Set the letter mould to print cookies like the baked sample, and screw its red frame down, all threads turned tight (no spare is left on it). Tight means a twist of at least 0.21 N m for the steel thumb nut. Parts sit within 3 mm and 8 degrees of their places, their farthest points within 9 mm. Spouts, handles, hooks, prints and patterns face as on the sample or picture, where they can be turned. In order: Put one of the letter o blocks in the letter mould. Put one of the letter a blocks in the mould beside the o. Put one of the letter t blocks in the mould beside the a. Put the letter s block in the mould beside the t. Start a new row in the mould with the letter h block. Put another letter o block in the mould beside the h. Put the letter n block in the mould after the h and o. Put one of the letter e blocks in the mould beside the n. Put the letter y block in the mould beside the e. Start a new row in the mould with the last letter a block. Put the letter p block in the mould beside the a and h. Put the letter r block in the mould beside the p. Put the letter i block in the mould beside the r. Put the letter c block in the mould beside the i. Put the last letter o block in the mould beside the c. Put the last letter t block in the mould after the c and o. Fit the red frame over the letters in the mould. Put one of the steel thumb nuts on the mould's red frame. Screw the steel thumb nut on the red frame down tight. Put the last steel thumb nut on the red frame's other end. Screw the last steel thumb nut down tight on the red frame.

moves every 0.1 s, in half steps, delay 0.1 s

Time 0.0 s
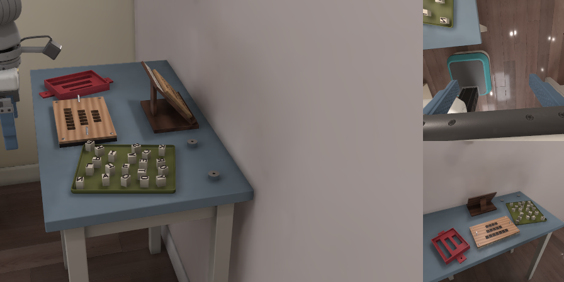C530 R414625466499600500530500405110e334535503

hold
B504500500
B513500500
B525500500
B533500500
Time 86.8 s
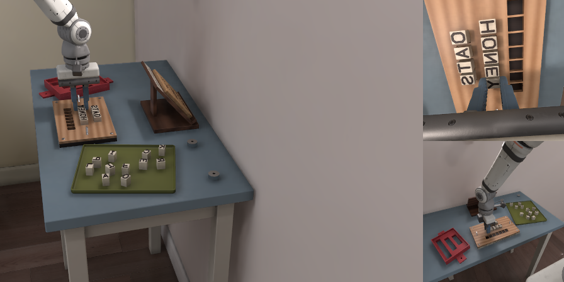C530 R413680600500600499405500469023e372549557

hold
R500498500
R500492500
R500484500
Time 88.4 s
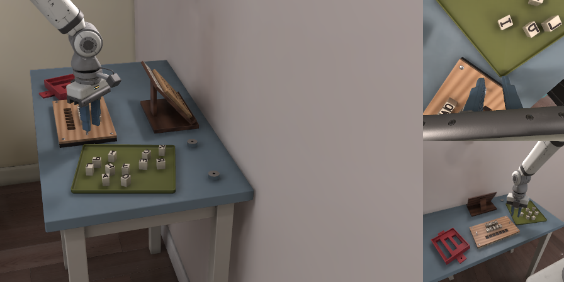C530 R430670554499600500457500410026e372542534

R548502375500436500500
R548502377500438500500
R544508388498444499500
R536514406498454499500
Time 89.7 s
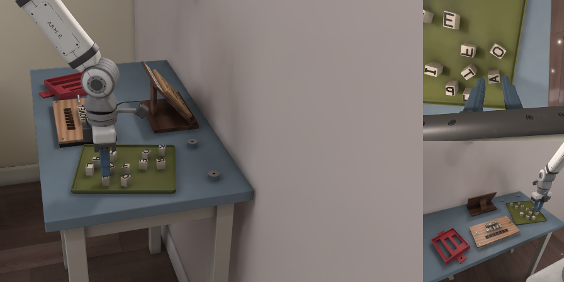C530 R445676515499600500523500403026e385547517

R499516497
R499522497
R500520500
R500516500
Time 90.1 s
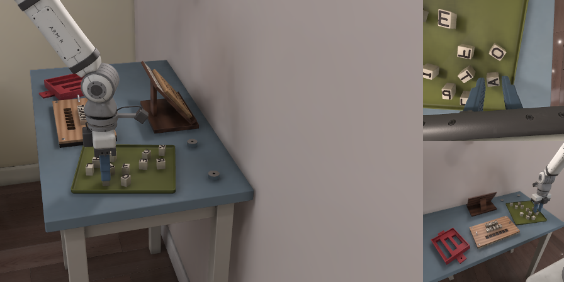C530 R445679515499600500523500403026e386548516

R500512500
hold
hold
R500500500500498500486
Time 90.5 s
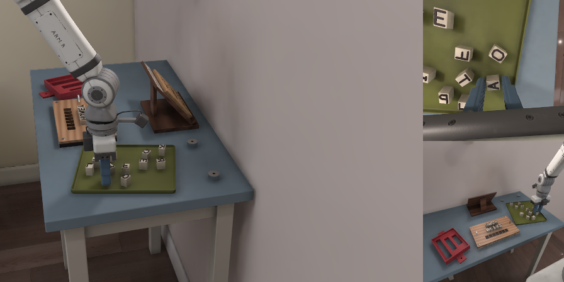C530 R445682515499600500523500403026e388549516

hold
hold
hold
hold
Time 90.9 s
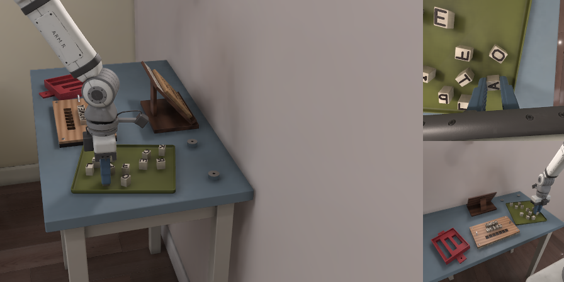C530 R445682515499600500524500403019e388549516

hold
hold
R500498500500500500490
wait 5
R500492500
R500482500
R497468503501504498500
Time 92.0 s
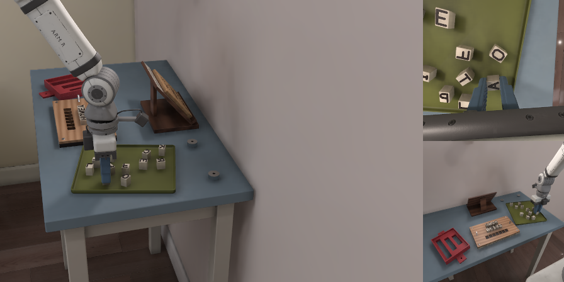C530 R445680515499600500524500403019e388549516

R493458508500508500500
R483456528500520500500
R474460550500536500500
R456470578500556500500
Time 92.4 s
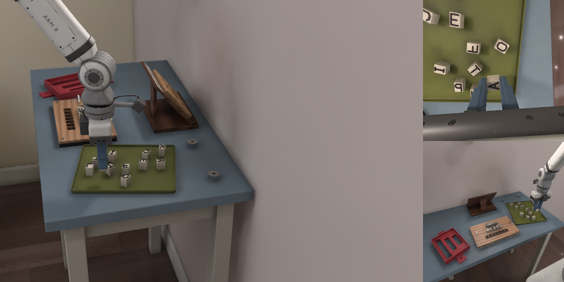C530 R443672519500600500513500401019e381545518

R443480600500570500500
R435492612500580500500
R433498617502586501500
R433500619502588501500
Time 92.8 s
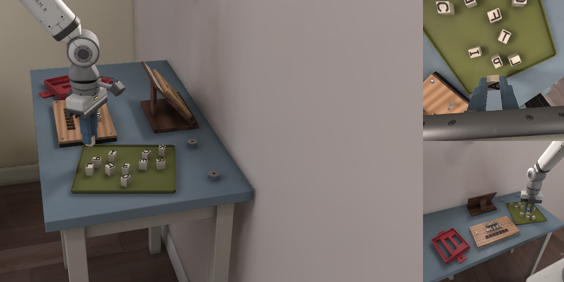C530 R430669540500600499461499408019e371540525

R433500617502586501500
R435504612502580501500
R443508599502572501500
R457516577502556501500
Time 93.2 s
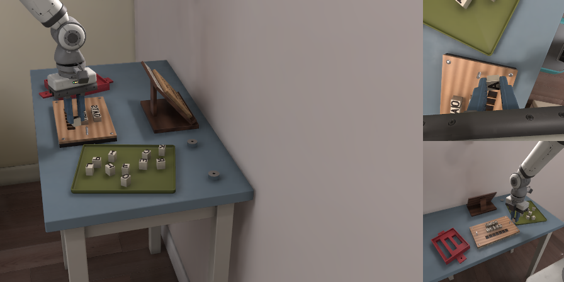C530 R418669561500600499419499442019e365539534

R471524552502540501500
R485528527502522501500
R494528511
R499522502
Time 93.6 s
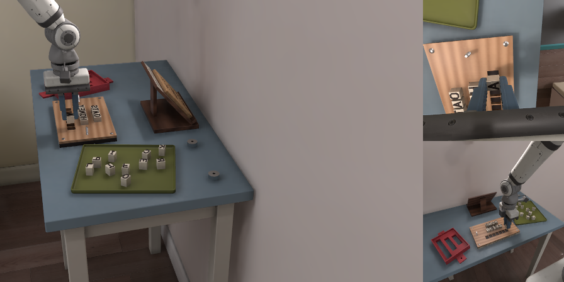C530 R411674573500600499405499470019e365541540

R500516500
hold
R500502500
hold
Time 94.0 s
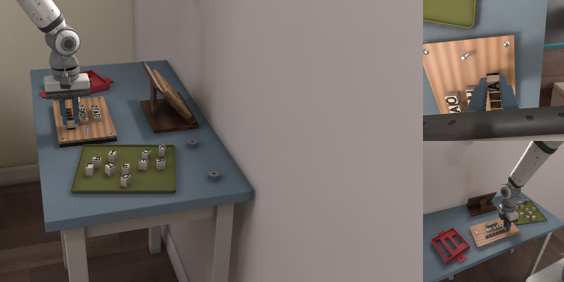C530 R411677574500600499405499470019e368542542

hold
R500502500
R502504501
R502506501
R501508498
R501510498
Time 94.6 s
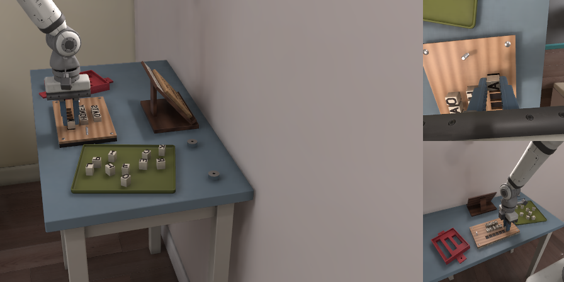C530 R412678574499600499405499469019e368542543

R500510500
hold
R500502500
hold
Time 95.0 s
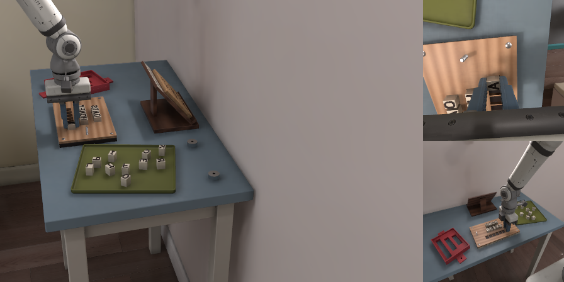C530 R412679574500600499405499469019e370543544

hold
hold
R500500500500502500510
R500500500500502500507
R500500500500500500500
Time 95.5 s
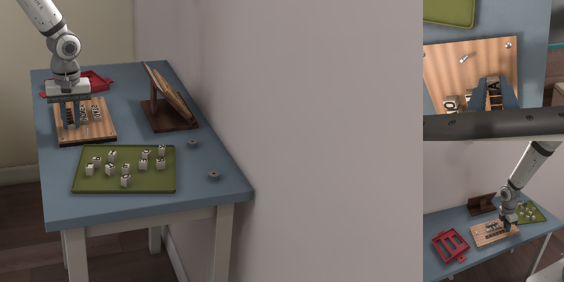C530 R412679573500600499405499470021e370543544

hold
R500496500
R500488500
R501478498
R501468496
